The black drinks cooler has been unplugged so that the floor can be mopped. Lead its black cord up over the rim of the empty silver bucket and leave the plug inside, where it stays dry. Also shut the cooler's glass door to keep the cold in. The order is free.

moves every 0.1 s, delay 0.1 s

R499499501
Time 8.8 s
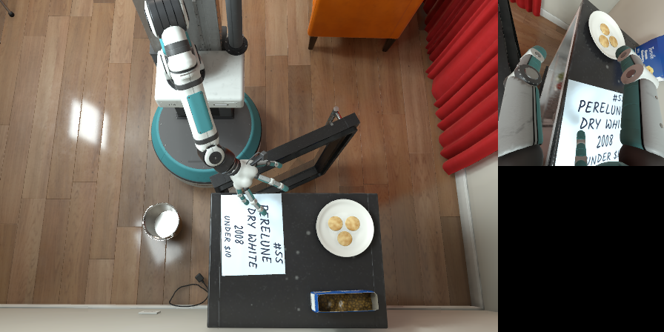C575 R513837318567568470448514415158t500410647i585472647m553573647r447573647l415472647e447728410

R503495506501502499500t500504500i496501500m498497500r502497500l504501500
R510489514502504499500t500507500i493502500m496494500r504494500l507502500
R518484524503507498500t500510500i491503500m494492500r506492500l509503500
R523481532504510497500t500510500i491503500m494492500r506492500l509503500
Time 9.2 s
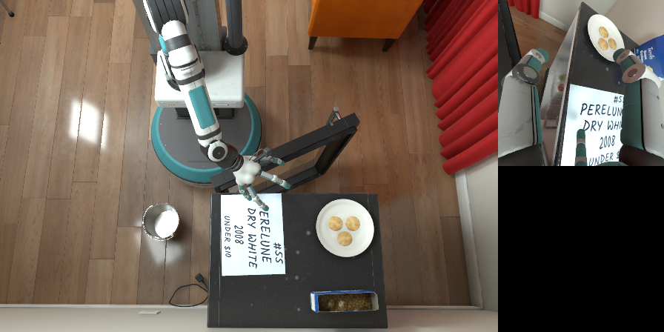C575 R517833323566568468444517419149t500417647i578474647m549567647r451567647l422474647e445727416

R527482537504511497500t500509500i490503500m494492500r506492500l510503500
R528486540504512497500t500506500i490504500m494491500r506491500l510504500
R528490543505512496500t500505500i490504500m494491500r506491500l510504500
R528494544505512495500t500505500i490503500m494491500r506491500l510503500
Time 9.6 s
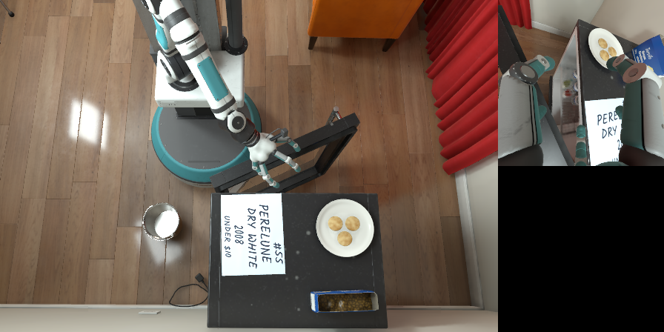C575 R530827340563567460431525432125t500427647i566479647m541556647r459556647l434479647e439726430

R527498544505512495500t500506500i490503500m494491500r507491500l510503500
R526501545505511496500t500507500i489503500m493491500r507491500l511503500
R524503543505511495500t500508500i489503500m493491500r507491500l511503500
R521506540504510495500t500509500i489504500m493491500r507491500l511504500
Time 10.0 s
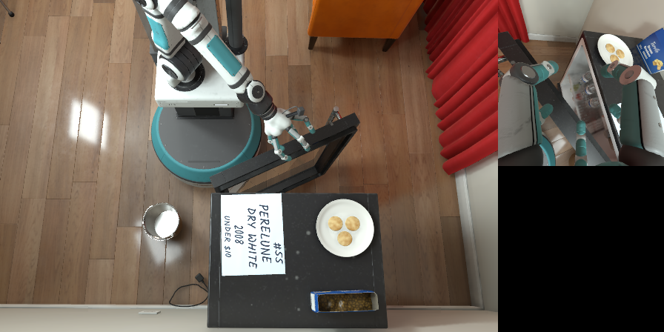C575 R541828359559566454422534448102t500435647i554482647m533546647r467546647l446482647e434726431

R520509538504509494500t500509500i489504500m493491500r507491500l511504500
R520513541504510494500t500509500i490504500m494492500r506492500l510504500
R518518543504511494500t500509500i495502500m497496500r503496500l505502500
R515523543505511493500t500510500i496501500m498497500r502497500l504501500
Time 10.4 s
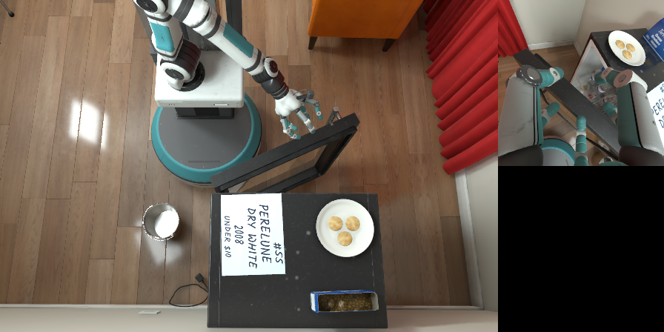C575 R551835379557563447418545465079t500448647i543486647m527537647r474537647l457486647e441726427

R512527541505510493500t500507500
R509532539504509492500t500506500
R507536535504509492500t500503499i496501499m497497499r502497499l504501499
R508540528505509491500t500503500i500500499m500500499r500500499l500500499
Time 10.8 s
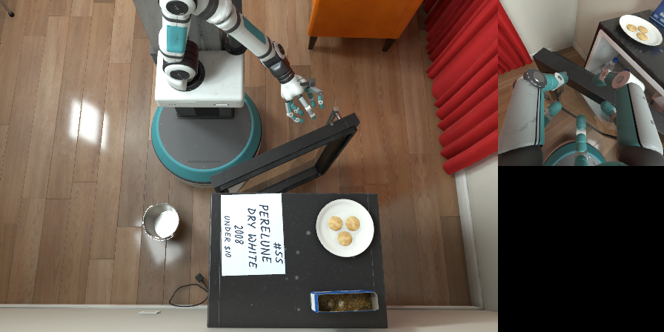C575 R556850395556560443419556480070t500455647i540487647m525534647r475534647l460487647e459728427

R509540519505509491500t500502500m500500499
R510538509504508493500m501501500r499501500
R510532501504506494500
R509526496504504496500
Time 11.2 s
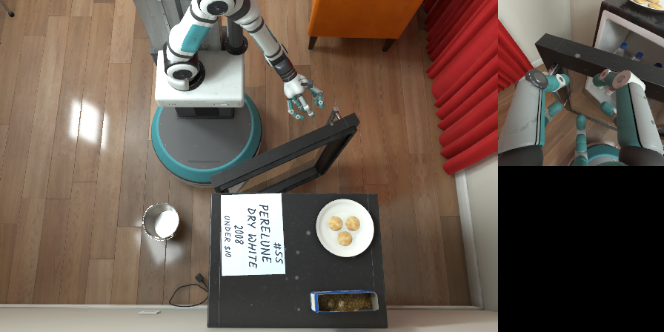C575 R560864398555558440424564491070t500457647i541487646m525535646r475535646l459487646e481736431

R507518494503503497500
R503509496
hold
hold
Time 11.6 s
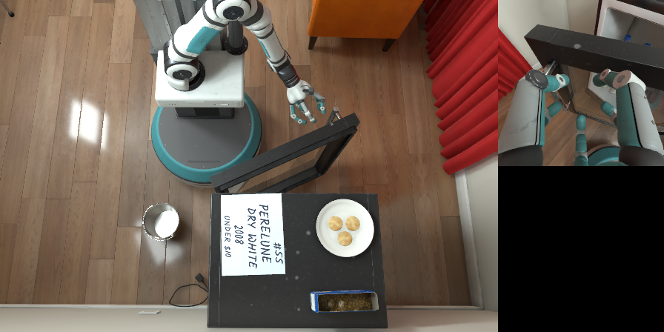C575 R562869397555558440425566494071t500457647i541487646m525535646r474535646l459487646e487739431

hold
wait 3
R498498499
hold
hold
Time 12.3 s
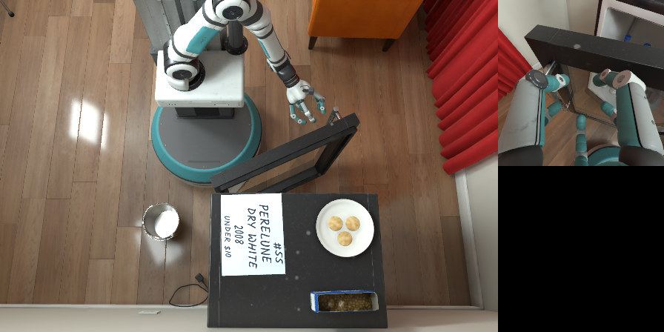C575 R562869397555558440425566494071t500457647i541487646m525535646r474535646l459487646e487739431

hold
R503502492
R506505485
R506505484
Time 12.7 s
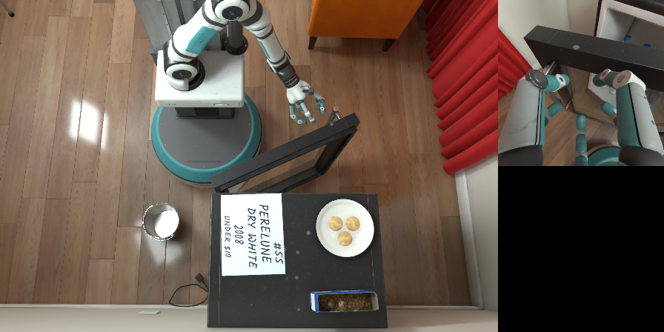C575 R563869394555558440425566494071t500457647i541487646m525535646r474535646l459487646e489740429

R506504485500501500500
R508501484500503499500
R510500481500504499500
R513499474500506500500i502499501
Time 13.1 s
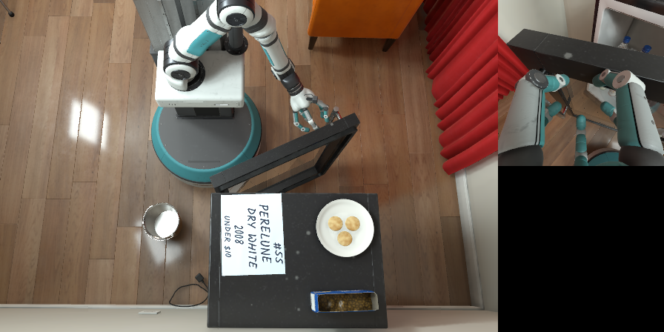C575 R566871388554557438425566496071t500457647i538488645m525535646r474535646l459487646e492742426

R516500467500507500500i503498502
R517500463500508500500i504499502
R516499462500509500500i505498502
R514499462500508500500
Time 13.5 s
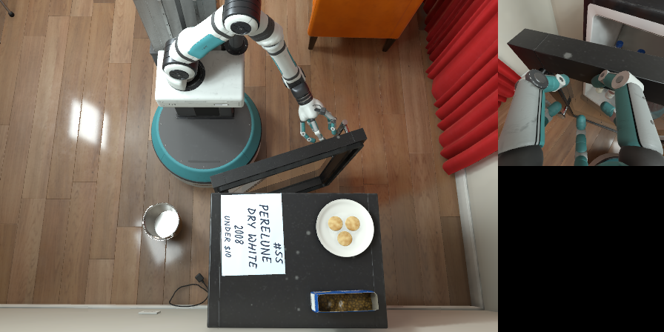C575 R573871373546557433425566505071t500457647i539487646m525535646r474535646l459487646e496746420

R512499464500508500500i504499501
R509499468500507500500
R507498473500506499500
R505498478500505499500i500500499
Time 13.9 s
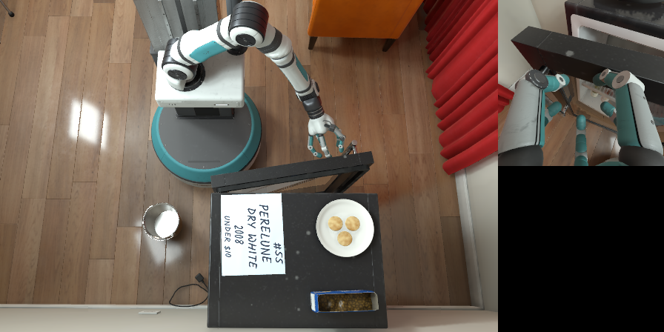C575 R578871358538558428426566513071t500457647i543486647m525535646r474535646l459487646e500749414

R504499482500504500500i498500499
R502500485500503500500
R502499487500502500500i499500500
R501498489500502500500
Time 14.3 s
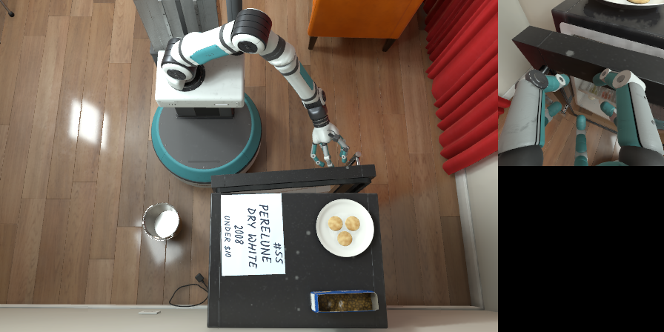C575 R580871350534558426427566518071t500457647i540487646m525535646r474535646l459487646e501751411

R501499490499502500500
R500500492500502500500i501500501
R500499493500502500500
R500498496
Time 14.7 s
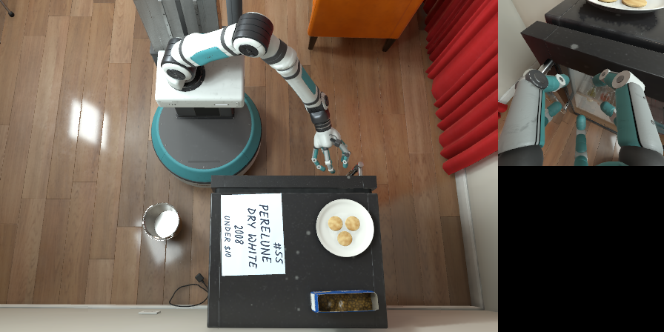C575 R580871346532558425428566520071t500457647i541487647m525535646r474535646l459487646e502752409

hold
R499499500
hold
R497499502
R484498511500501502500
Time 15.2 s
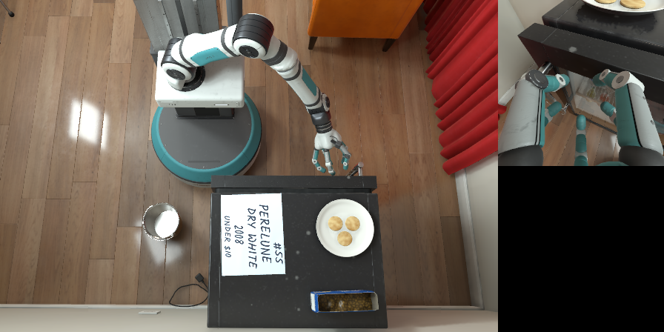C575 R580871345531557424428566520071t500457647i541487647m525535646r474535646l459487646e502752409

R470497520501501505500
R459491521501501506500
R452484516500502507500
R451477507500503507500
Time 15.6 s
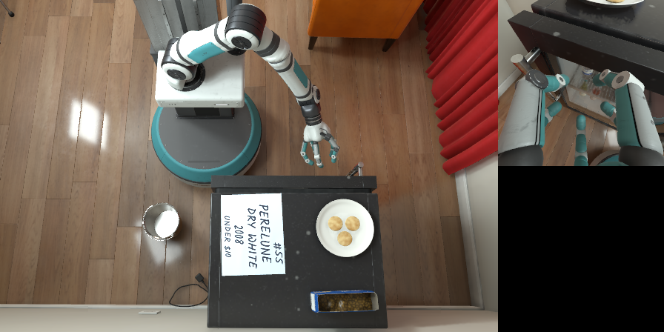C575 R564867353525560424423560522071t500457647i541487647m525535646r474535646l459487646e493744414

R453472498500503505500
R454469490499503504500
R455468485499503504500
R457469481499503504500
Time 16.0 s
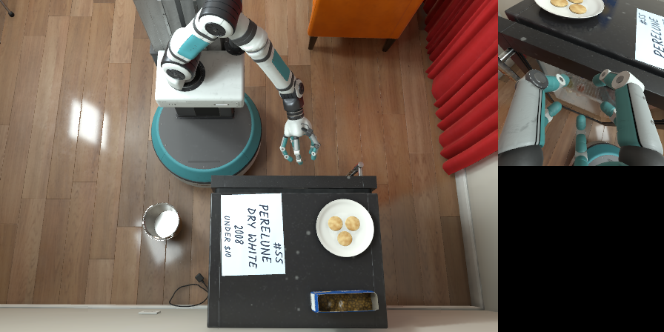C575 R544855350518561423420555524071t500457647i541487647m525535646r474535646l459487646e475733416

R457471478498503504500
R457474476498502503500
R457476474498502503500
R456479472498503503500
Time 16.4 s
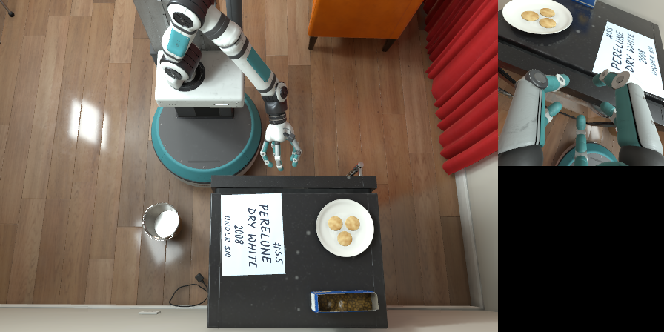C575 R522842338512560421418551526071t500457647i541487647m525535646r474535646l459487646e457728419

R456482471498503504500
R456486470498503504500
R455489469498503503500
R454491469499503504500
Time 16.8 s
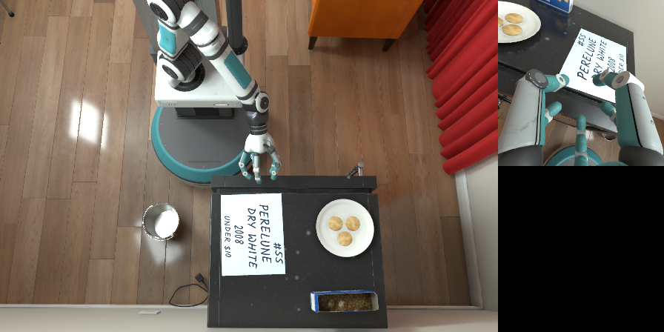C575 R505837327507559419417548527071t500457647i541487647m525535646r474535646l459487646e447726422

R454492469499503504500
R454494470499503504500
R454497471499503505500
R453498471499503505500
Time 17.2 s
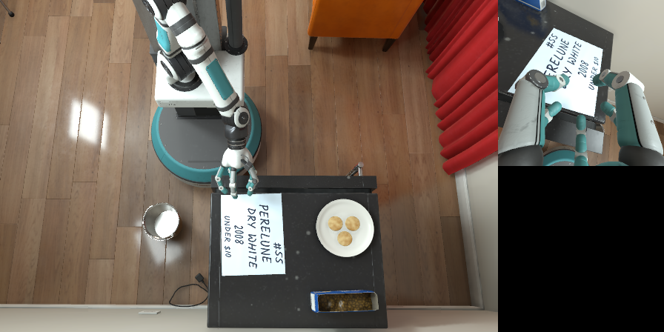C575 R483835312499558419414541531071t500457647i541487647m525535646r474535646l459487646e444726423

R452500472499503505500
R452503473500503505500
R452506473501503505500
R453511474502503505500
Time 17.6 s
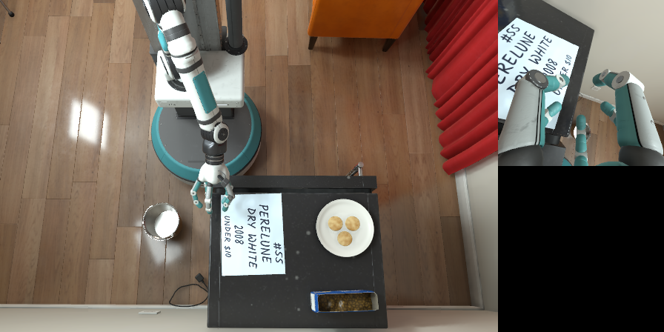C575 R462837300492559420413535534071t500457647i541487647m525535646r474535646l459487646e444726418

R454516475502503505500
R457522475502502505500
R461527475502502505500
R466534475503501505500
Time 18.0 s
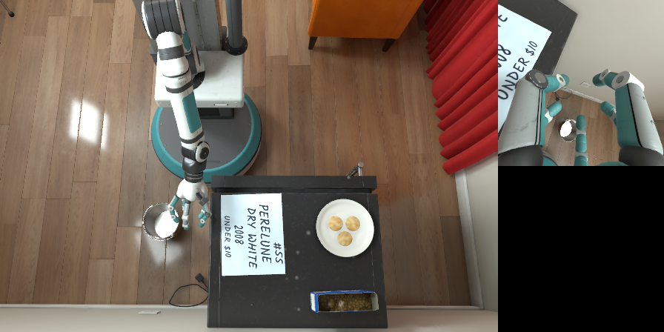C575 R445846290486561422412528538071t500457647i541487647m525535646r474535646l459487646e445729403

R472540476503501504500
R478544477502500503500
R484546478501499503500
R488548479501499502500
